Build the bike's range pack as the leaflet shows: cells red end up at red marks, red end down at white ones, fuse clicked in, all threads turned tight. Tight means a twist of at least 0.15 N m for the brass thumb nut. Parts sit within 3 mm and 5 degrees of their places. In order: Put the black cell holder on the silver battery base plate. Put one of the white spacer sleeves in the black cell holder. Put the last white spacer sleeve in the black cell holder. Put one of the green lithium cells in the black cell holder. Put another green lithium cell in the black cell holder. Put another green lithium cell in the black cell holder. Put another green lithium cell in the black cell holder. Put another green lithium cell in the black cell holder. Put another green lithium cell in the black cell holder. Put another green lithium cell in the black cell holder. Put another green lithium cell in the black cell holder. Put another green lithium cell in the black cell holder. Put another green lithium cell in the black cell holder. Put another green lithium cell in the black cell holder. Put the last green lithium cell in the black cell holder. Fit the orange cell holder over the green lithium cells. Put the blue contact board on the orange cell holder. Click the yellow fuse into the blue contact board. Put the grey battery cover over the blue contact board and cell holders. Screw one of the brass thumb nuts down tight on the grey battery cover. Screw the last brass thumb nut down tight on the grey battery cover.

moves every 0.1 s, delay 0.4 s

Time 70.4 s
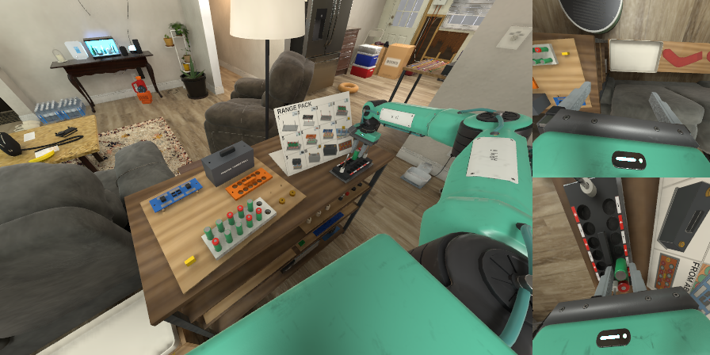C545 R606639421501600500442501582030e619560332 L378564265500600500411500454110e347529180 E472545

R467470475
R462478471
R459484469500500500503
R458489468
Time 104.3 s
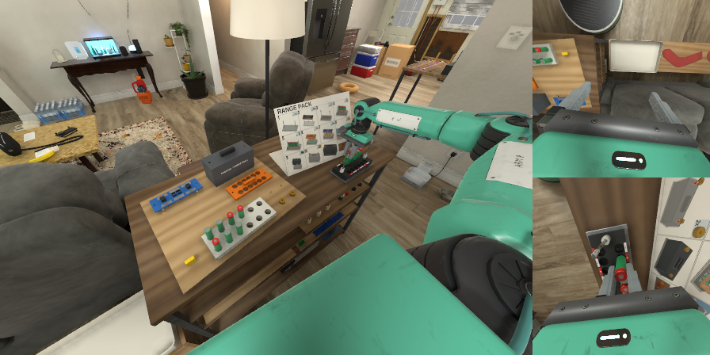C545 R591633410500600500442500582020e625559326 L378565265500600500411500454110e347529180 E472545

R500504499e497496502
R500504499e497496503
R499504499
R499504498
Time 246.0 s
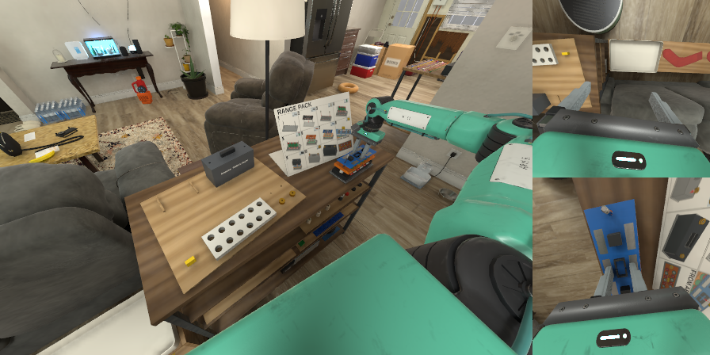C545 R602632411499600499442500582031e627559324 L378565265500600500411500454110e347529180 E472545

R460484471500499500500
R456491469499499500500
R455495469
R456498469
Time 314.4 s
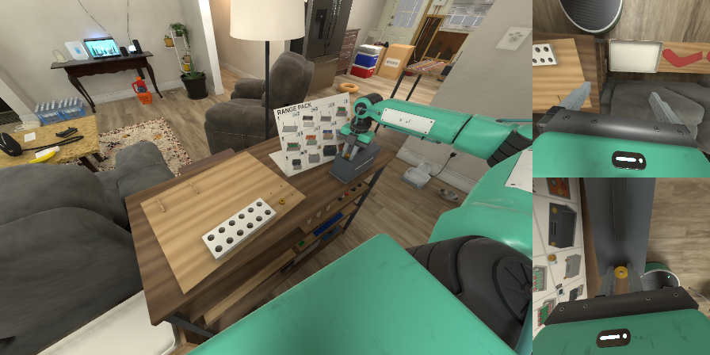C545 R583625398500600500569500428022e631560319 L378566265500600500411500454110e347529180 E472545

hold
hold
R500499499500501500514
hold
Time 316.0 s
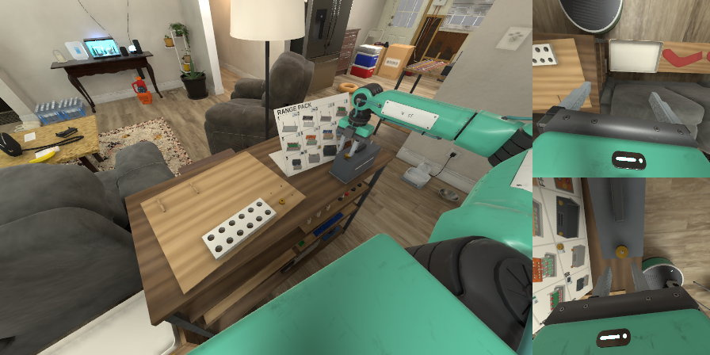C545 R577617394500600500568500427036e631559319 L378566265500600500411500454110e347529180 E472545

R465510479500482500500e490494512
R465509479500482500500
R465510478500481500500
R465510479500481501500
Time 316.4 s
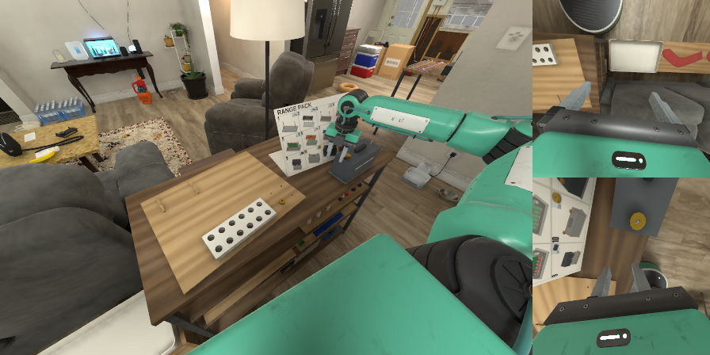C545 R563620387500600500586500449039e629559321 L378565265500600500411500454110e347529180 E472545

R464510479500482501503
R464510479500482500500
R465510479500482500500e478495520
R466509480500482501500e477493519
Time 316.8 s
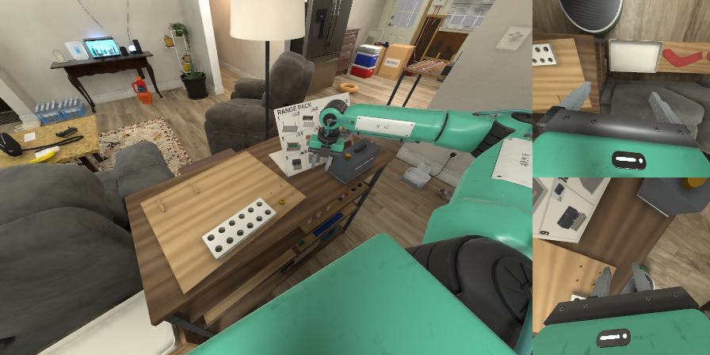C545 R550624379501600500596499472039e625557326 L378565265500600500411500454110e347529180 E472545

R468510481500481501500
R472510483500481500500
R474512484500482500500
R475515485500483501500
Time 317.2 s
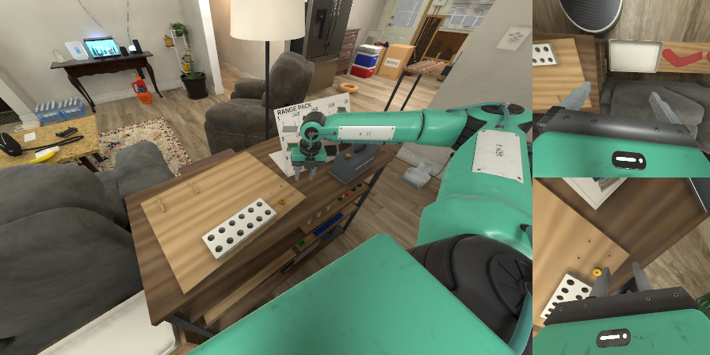C545 R532629370501600500600499503042e617556334 L378566265500600500411500454110e347529180 E472545

R480517487500486501500
R488518492500490500500
R495514496500495500500
R499506498
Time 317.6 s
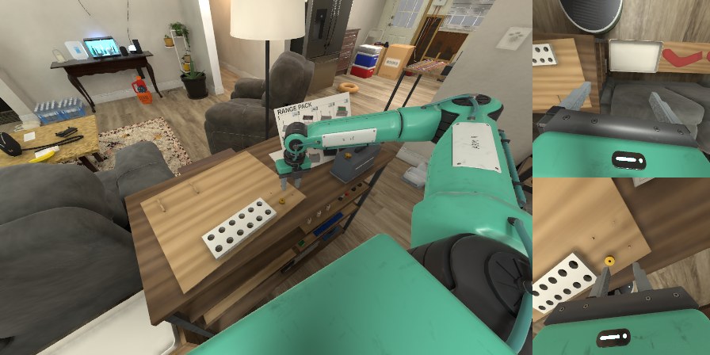C545 R520633364501600501596499528042e607555342 L378565265500600500411501454110e348529180 E472545

R500500499500500501500
hold
R501499500
R501504500
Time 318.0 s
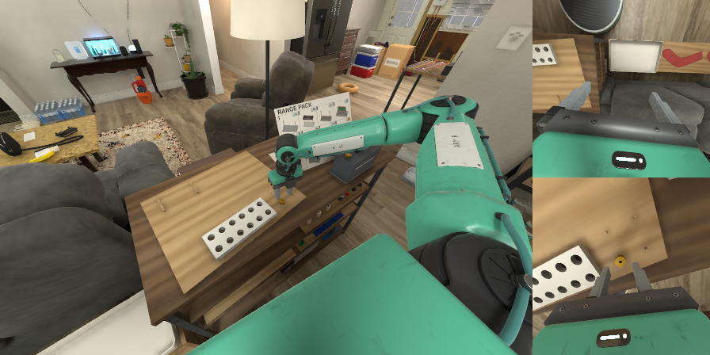C545 R514641360501600500590499543042e601557346 L378565265500600500411501454110e348529180 E472545

R500511499500499500500
R500516498
R500516499
R500514499e495503503 L501499499
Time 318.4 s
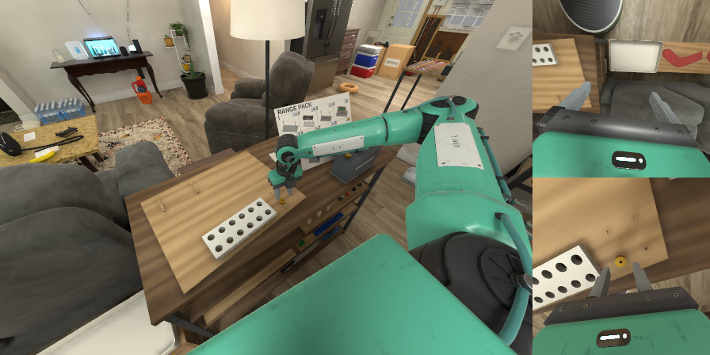C545 R514641360500600500590500543042e601557346 L378565265500600500411501454110e348529180 E472545

R500513498e495503503
R500509499e495501503
Re496500502
hold
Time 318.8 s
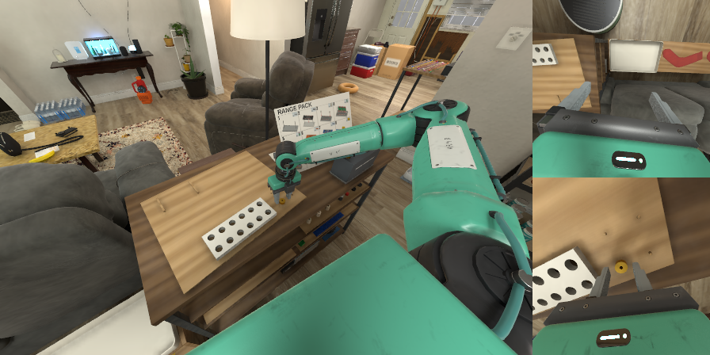C545 R514648360500600500590500544042e600560347 L378565265500600500411501454110e348529180 E472545

hold
R501499499500500500470
hold
hold
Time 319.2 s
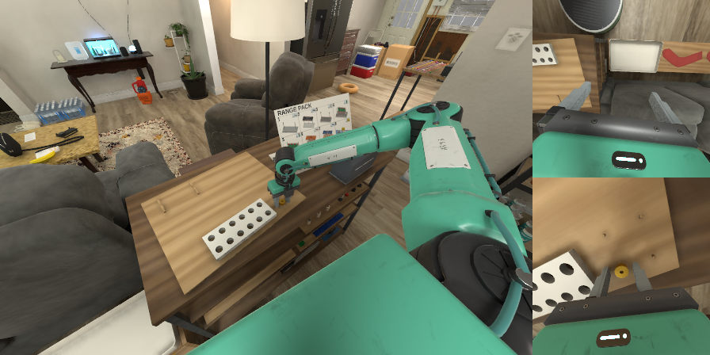C545 R514652360500600500590500544042e598561348 L378566265500600500411500454110e348530180 E472545

hold
hold
hold
hold
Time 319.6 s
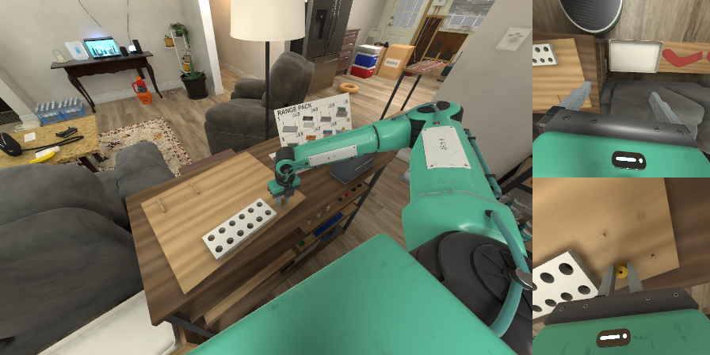C545 R514652360500600500590500544022e598561348 L378566265500600500411501454110e347530180 E472545

hold
hold
hold
R501500500
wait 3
R502488500500499500500
R504476502500497500500
R512471507500492500500
R521473512500487500500
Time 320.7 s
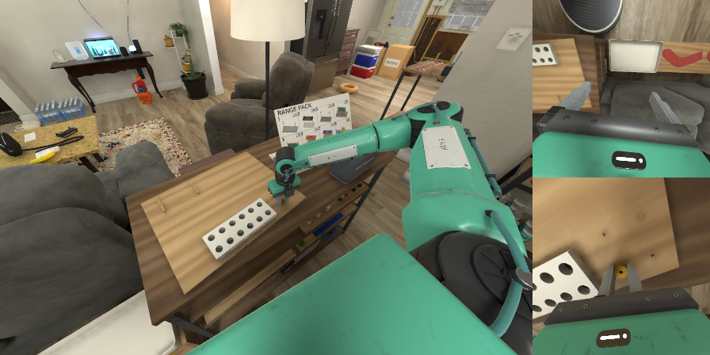C545 R514652360500600500590500544022e598561348 L378566265500600500411501454110e348529180 E472545

R526478515500483500500
R527483517500482500500
R529485519500481500500
R533485520500481500500
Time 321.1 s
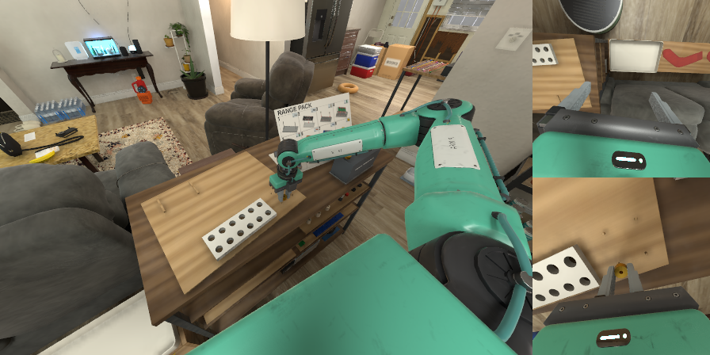C545 R516644361500600500587500549022e602559345 L378566265501600500411501454110e348529179 E472545

R536485522500481500500
R537485523500481500500
R537485523500481500500
R537485523501481500500
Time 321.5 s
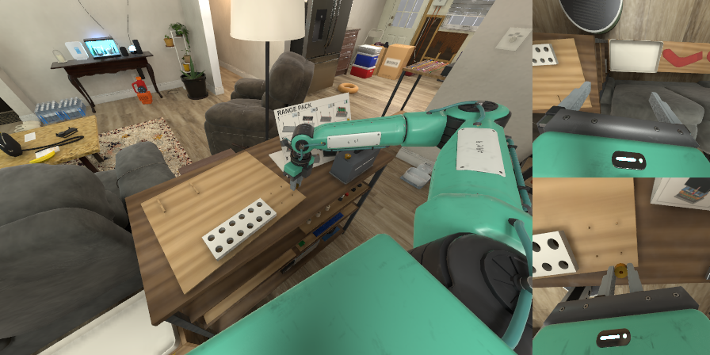C545 R528636369500600500571500571022e612557338 L378566265500600500411501454110e347530180 E472545

R537485523501481500500
R537485523500480500500
R537485523500480499500e506497492
R537485523500481499500
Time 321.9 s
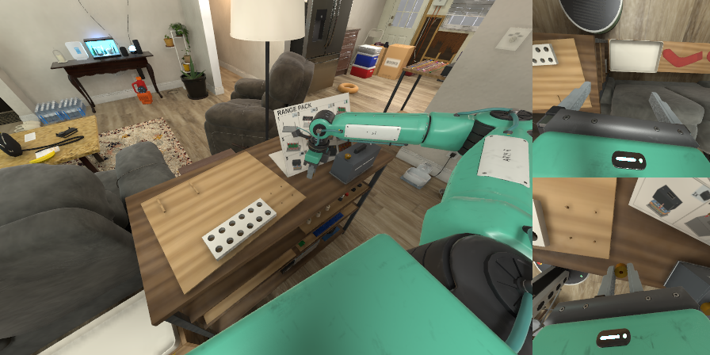C545 R544630379500600499547501588022e621558330 L378566265500600500411501454110e347530180 E472545

R536484523501481500500
R537485523501481500500
R538487523500481499500
R537488523500481499500
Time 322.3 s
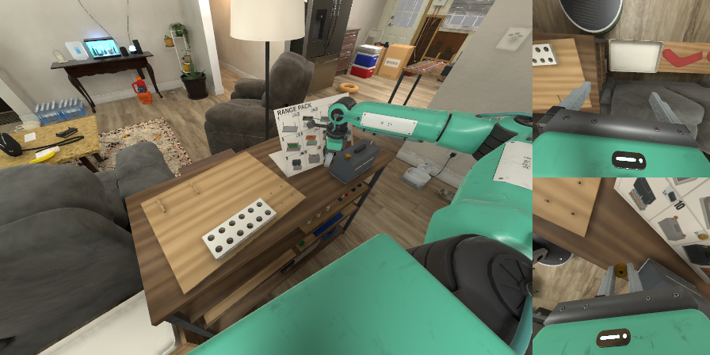C545 R561624389500600499519500598022e626558325 L378566265500600500411501454110e347529180 E472545

R537490523501481500500
R537491523501481500500
R538492524501481499500
R538493524500481499500e491492509
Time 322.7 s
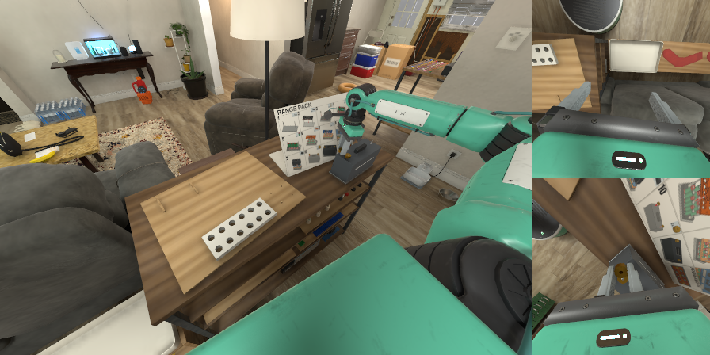C545 R575618398500600500494500600022e628558322 L378565265500600500411501454110e347529180 E472545

R538495524500481499500
R537495524501480500500
R535499521501480499500
R531500519501481499500
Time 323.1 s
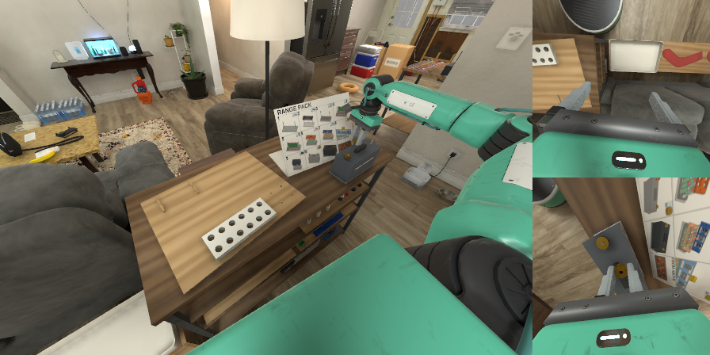C545 R594614410500600500463500593022e627558323 L378565265500600500411500454110e347529180 E472545

R528504517501482499500
R525507516501484499500
R518512511501488499500
R509514506500492500500
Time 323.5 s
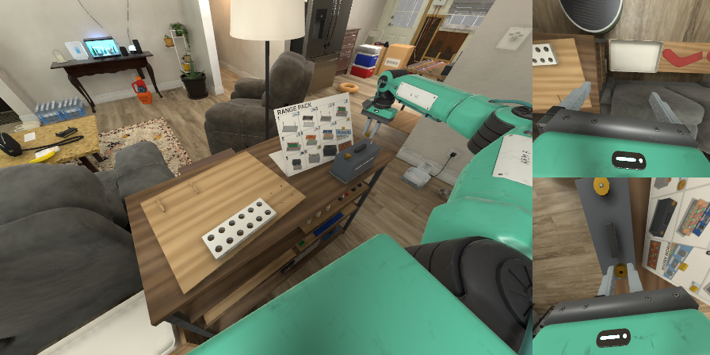C545 R611613420500600500437501578022e622555328 L378565265500600500411500454110e347529180 E472545

R503509502500495500500
hold
R500499498
hold
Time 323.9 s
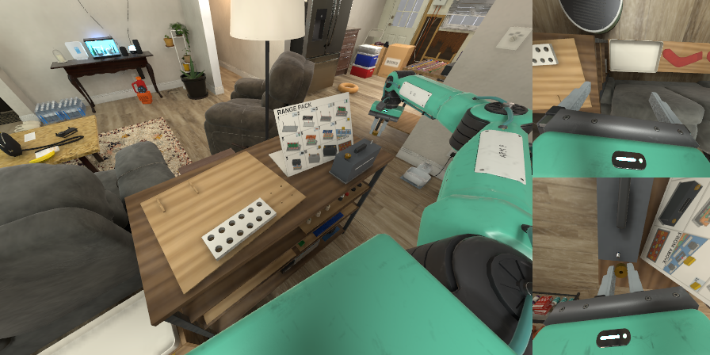C545 R622617427501600500421501561022e617556334 L378565265500600500411500454110e347529179 E472545

hold
hold
R499498498
R498497498
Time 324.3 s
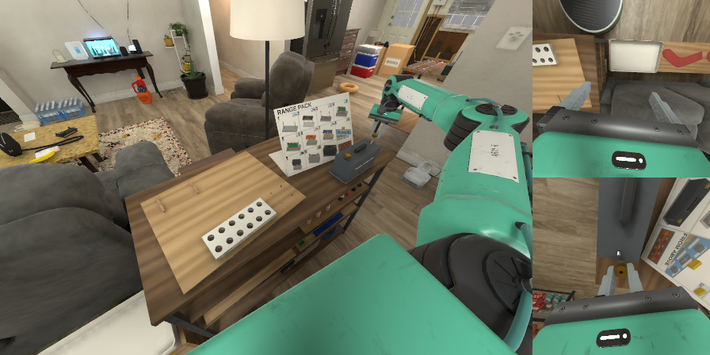C545 R623619428501600500418501557022e615557335 L378565265500600500411500454110e347529179 E472545

hold
hold
hold
hold
hold
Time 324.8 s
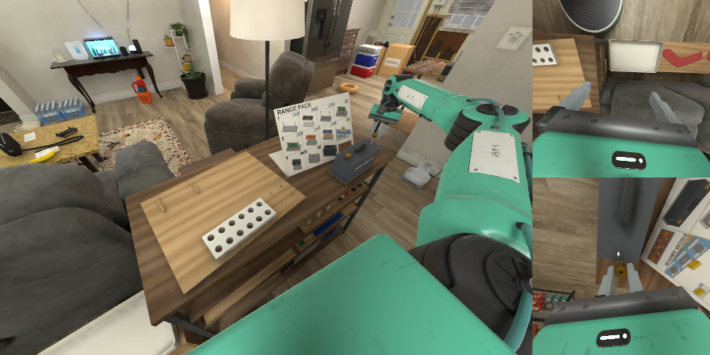C545 R622619428501600500418501557022e616557335 L378565265500600500411500454110e347529179 E472545

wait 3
R497499494
R494500490
R493501489
R494500490501500500500
R496499493
hold
hold
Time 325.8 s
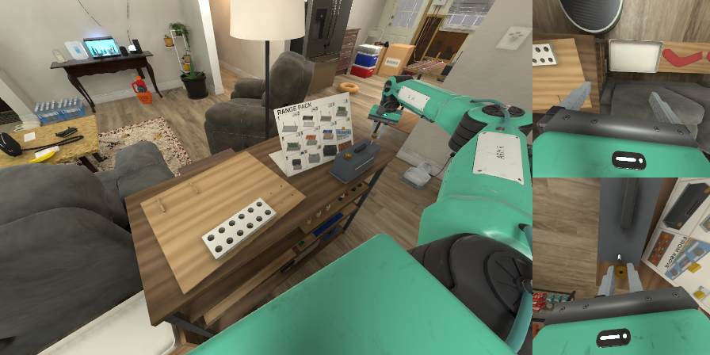C545 R621620426501600500418501557022e618557333 L378565265500600500411500454110e347529179 E472545

hold
R500500498
R500502498
R500503499
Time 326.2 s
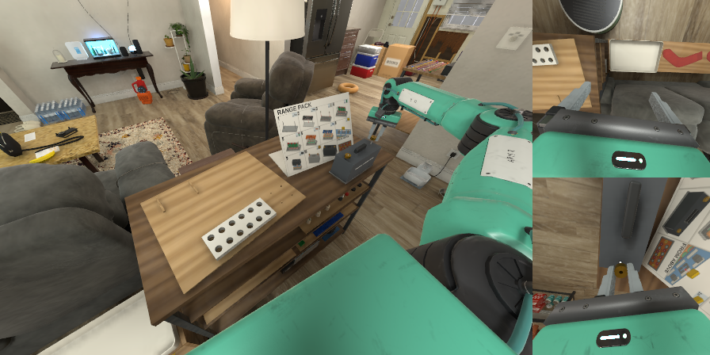C545 R619620424501600501418500557022e621558330 L378565265500600500411500454110e347529180 E472545

R500504499500500499500
R500504499
R500504499
R500503498
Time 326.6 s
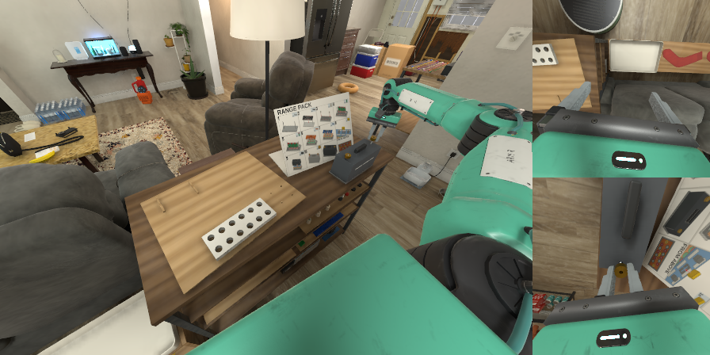C545 R619621424501600501418500557022e621558330 L378565265500600500411500454110e347529180 E472545

R499504498
R500503499
hold
hold
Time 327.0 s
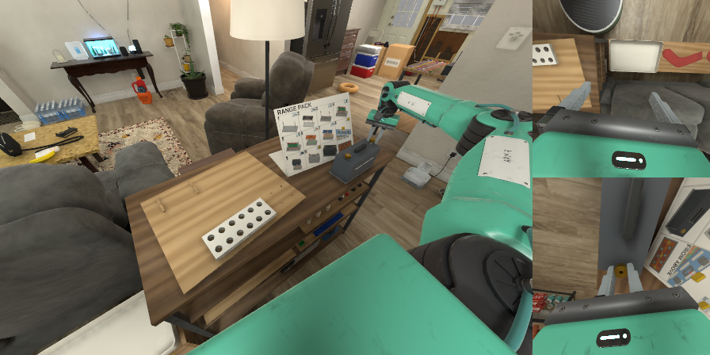C545 R620623424502600501418501557022e620558331 L378565265500600500411500454110e347529180 E472545

hold
hold
R500501499500522500500
R500501499500545500500e496497504
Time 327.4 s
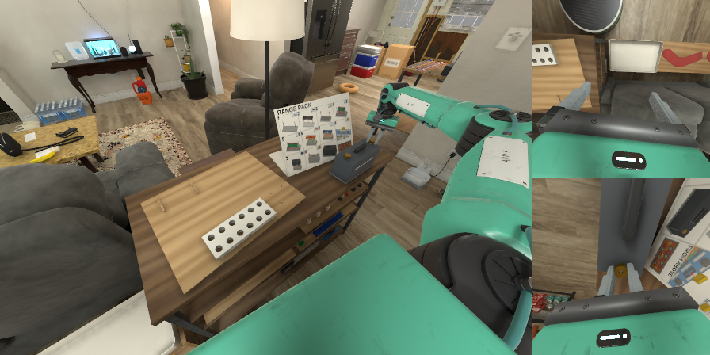C545 R620624424502600501418501557022e620559331 L378566265500600500411501454110e347529180 E472545

R500501499500552500500
R500501499500552500500
R499501499500553501500
R499501499500553501500
R499501499500552500500
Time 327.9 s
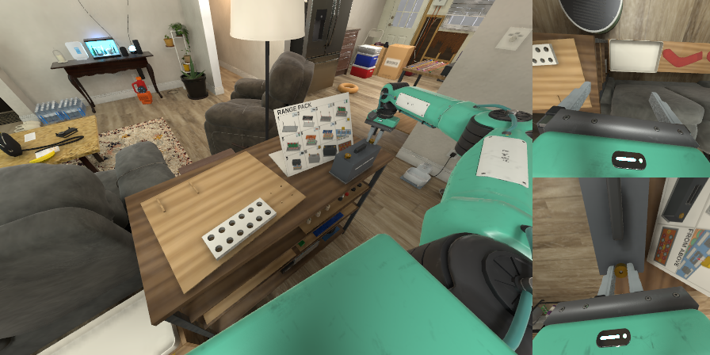C545 R620624424502600500441501581022e620558331 L378565265500600500411500454110e347529180 E472545

R499501499500553500500e497498503
R499501500500554500500
R499501500500553500500
R499500500500553501500
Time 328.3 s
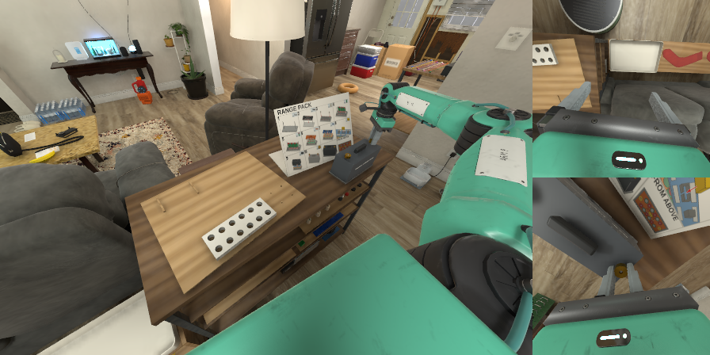C545 R620624424502600499516501599022e620558332 L378565265500600500411500454110e347529180 E472545

R499500500500552501500
R499500500500553500500
R499500500500553500500e498497501
R500500500500553500500
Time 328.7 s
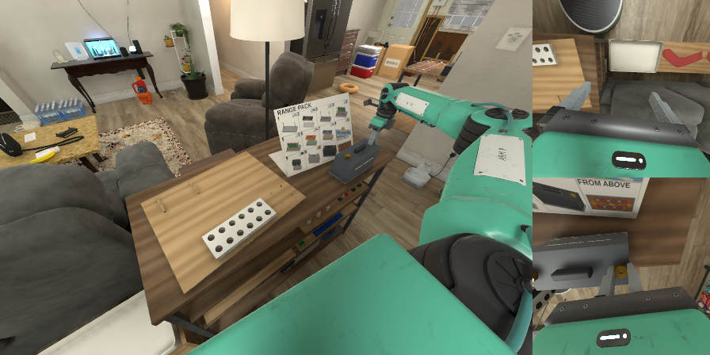C545 R620625424501600498582500557022e619558332 L378566265500600500411501454110e347529180 E472545

R500500501500553500500
R500500501500553500500
R500500501500553500500
R500500500500553500500
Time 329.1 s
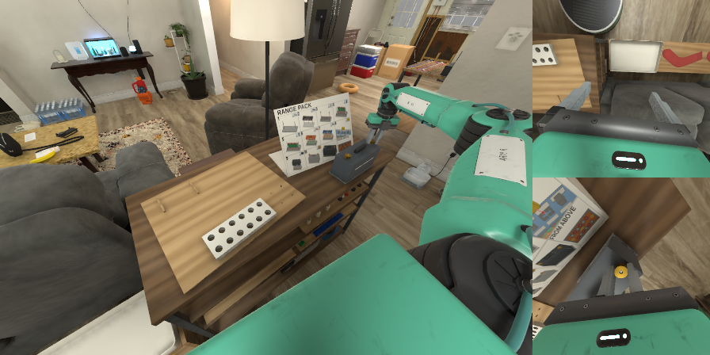C545 R619624423499600499598501482022e619558332 L378566265500600500411500454110e347529180 E472545

R500500500500552500500e499496500
R500499500500553500500
R501499500500553500500
R501499500500553500500
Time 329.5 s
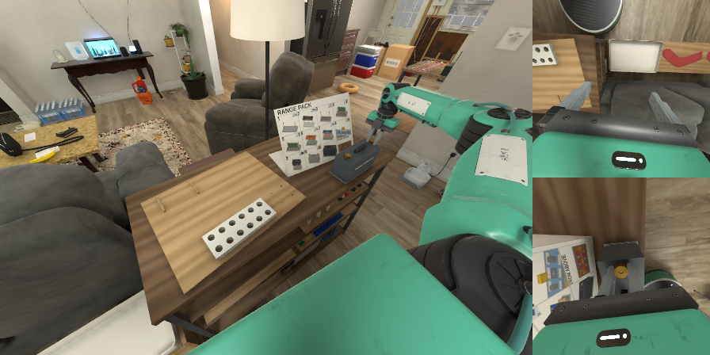C545 R619624424498600500555501417022e620558332 L378566265500600500411501454110e347529180 E472545

R501499500500553500500
R501499500500553500500
R501499500500549500500
R501499499500531500500
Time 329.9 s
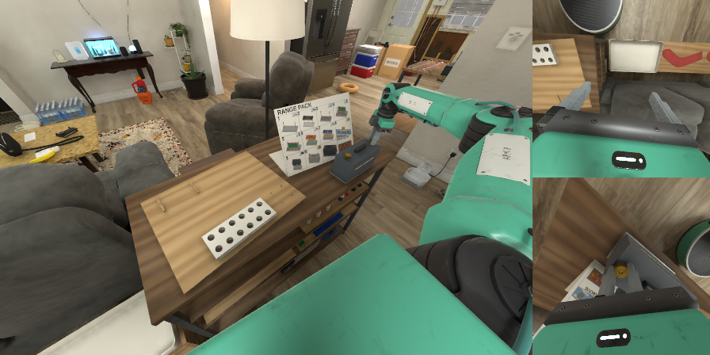C545 R619624424499600501480501402022e620557331 L378565265500600500411501454110e347529180 E472545

hold
hold
R500499499
R500499499500501500510
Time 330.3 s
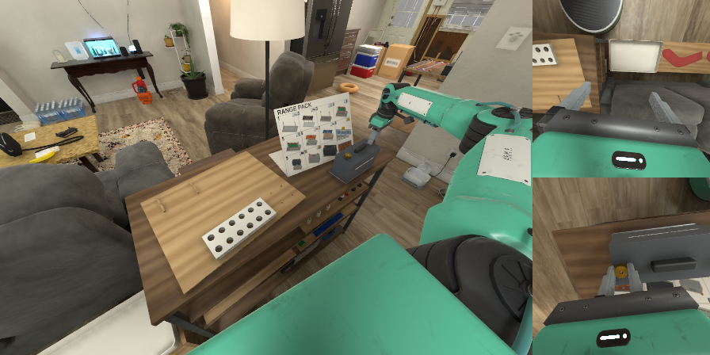C545 R619624424500600502417501444022e621557331 L378565265500600500411500454110e347529180 E472545

R500499499500500500500
R500499499500495500500e497497503
R500499499500475500500e497496502
R500498499501456500500
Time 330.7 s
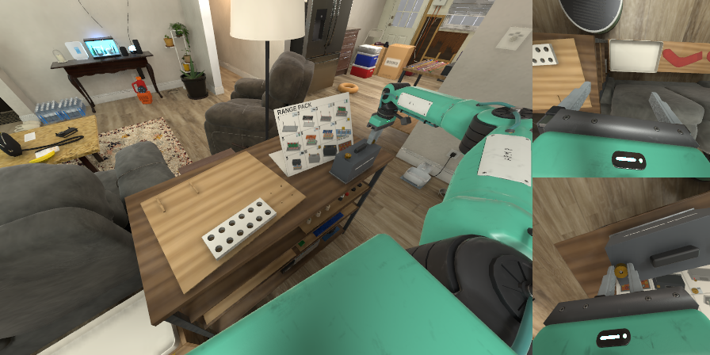C545 R619624424500600502412501452022e621557330 L378565265500600500411500454110e347529180 E472545

R499498498501447500500
R500498498500446500500
R500498499500445500500
R499499499500445499500
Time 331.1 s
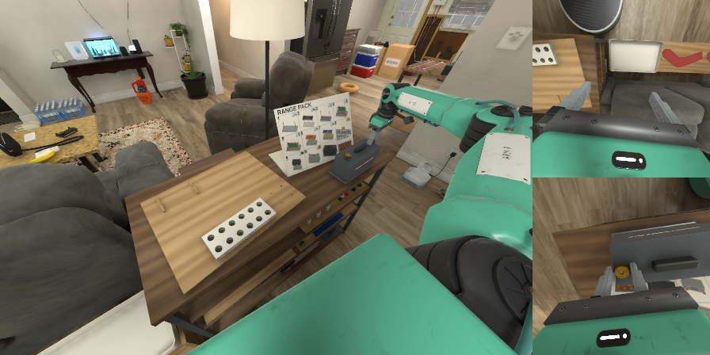C545 R619625424500600502421501439032e620556331 L378565265500600500411500454110e347529179 E472545

R499498499501445499500
R500498499501445500500e497499503
R500499498500446500500
R500498499500445500500
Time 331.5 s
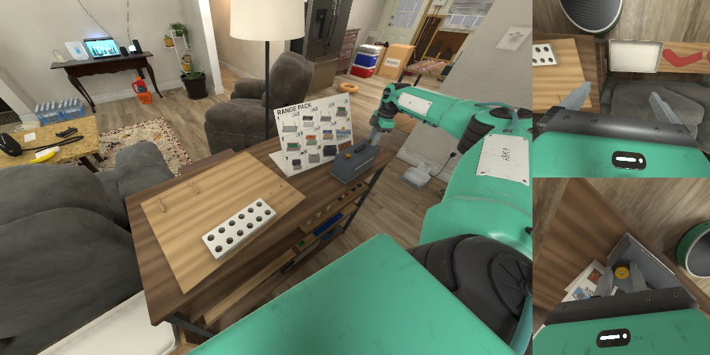C545 R619625424499600501501501400032e620557331 L378566265500600500411500454110e347529179 E472545

R499498499501445500500
R499499498501445499500
R500499498501446499500e498498503
R500498498500446500500
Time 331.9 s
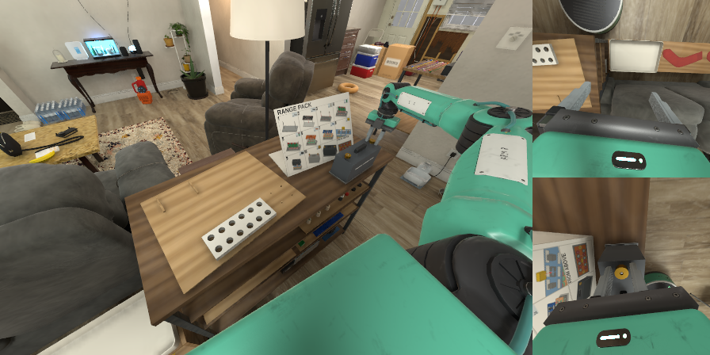C545 R619624424499600500574501433032e620557331 L378565265500600500411500454110e347529180 E472545

R500497499500445500500
R500499499500445500500
R500499499501445500500
R499498499501446500500
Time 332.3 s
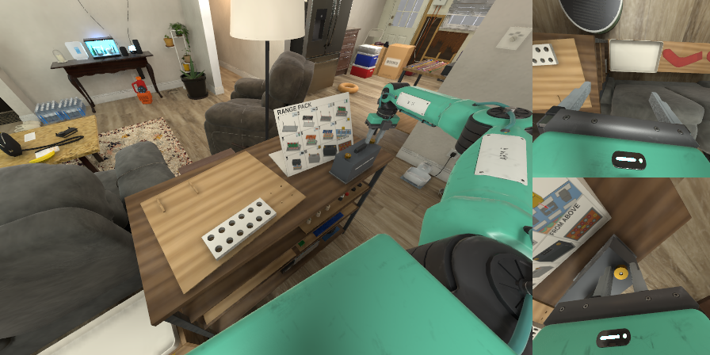C545 R619624424500600499599500510032e619557331 L378565265500600500411500454110e347529180 E472545

R500498498500446500500
R500499498500446500500e498498502
R500499499500446501500
R499498499500445501500
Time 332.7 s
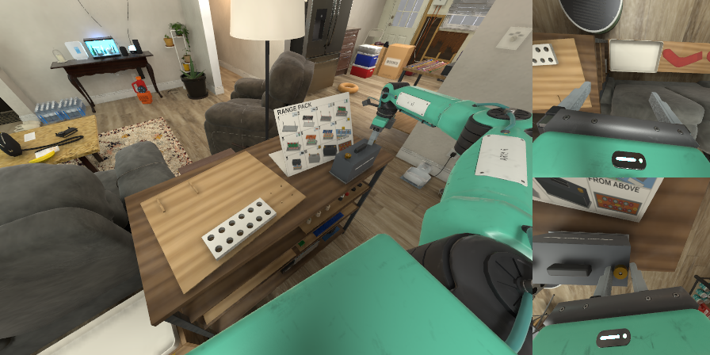C545 R620624424501600500559500581032e620558331 L378565265500600500411500454110e347529179 E472545

R500499498501445500500
R500498498501446500500
R500498498500446500500
R499498499500449500482e497499502
